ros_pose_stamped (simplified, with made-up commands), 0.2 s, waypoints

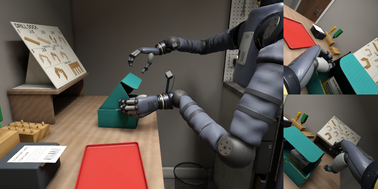R 555 -160 194, 45 25 -85, 78 35 52, 54, tips 15 12 124, 21 82 125, 4 81 125, -12 82 121, -28 85 109. L 558 86 91, 95 -28 -12, -27 -96 3, 0, tips 17 -40 124, 21 -54 125, 4 -55 126, -12 -54 121, -15 -51 107. Base. Camera 333 835 339, 19 -94 -27, -98 -20 0
right_pose: {position: {x: 0.5546, y: -0.1596, z: 0.1941}, orientation: {x: 0.517, y: 0.812, z: 0.237, w: 0.129}}
right_gripper: {position: 0.0543}
right_thumb: {thumb_x: 0.0150, thumb_y: 0.0122, thumb_z: 0.1243}
right_index: {index_x: 0.0207, index_y: 0.0817, index_z: 0.1252}
right_middle: {middle_x: 0.0035, middle_y: 0.0813, middle_z: 0.1253}
right_ring: {ring_x: -0.0125, ring_y: 0.0818, ring_z: 0.1213}
right_little: {little_x: -0.0278, little_y: 0.0847, little_z: 0.1090}
left_pose: {position: {x: 0.5583, y: 0.0858, z: 0.0907}, orientation: {x: 0.742, y: -0.094, z: 0.656, w: 0.102}}
left_gripper: {position: 0.0000}
left_thumb: {thumb_x: 0.0174, thumb_y: -0.0400, thumb_z: 0.1242}
left_index: {index_x: 0.0205, index_y: -0.0544, index_z: 0.1249}
left_middle: {middle_x: 0.0038, middle_y: -0.0552, middle_z: 0.1257}
left_ring: {ring_x: -0.0122, ring_y: -0.0538, ring_z: 0.1213}
left_little: {little_x: -0.0149, little_y: -0.0509, little_z: 0.1070}
base: {forward: 0.0000, left: 0.0000, turn_left: 0.000}

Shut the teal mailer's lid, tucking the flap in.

right_pose: {position: {x: 0.5599, y: -0.1285, z: 0.1970}, orientation: {x: 0.564, y: 0.797, z: 0.192, w: 0.093}}
right_gripper: {position: 0.0586}
right_thumb: {thumb_x: 0.0151, thumb_y: 0.0098, thumb_z: 0.1243}
right_index: {index_x: 0.0213, index_y: 0.0836, index_z: 0.1252}
right_middle: {middle_x: 0.0035, middle_y: 0.0838, middle_z: 0.1253}
right_ring: {ring_x: -0.0125, ring_y: 0.0841, ring_z: 0.1213}
right_little: {little_x: -0.0278, little_y: 0.0851, little_z: 0.1090}
left_pose: {position: {x: 0.5591, y: 0.0848, z: 0.0804}, orientation: {x: 0.747, y: -0.094, z: 0.650, w: 0.106}}
left_gripper: {position: 0.0001}
left_thumb: {thumb_x: 0.0184, thumb_y: -0.0540, thumb_z: 0.1192}
left_index: {index_x: 0.0202, index_y: -0.0480, index_z: 0.1228}
left_middle: {middle_x: 0.0042, middle_y: -0.0499, middle_z: 0.1234}
left_ring: {ring_x: -0.0123, ring_y: -0.0533, ring_z: 0.1211}
left_little: {little_x: -0.0288, little_y: -0.0518, little_z: 0.1091}
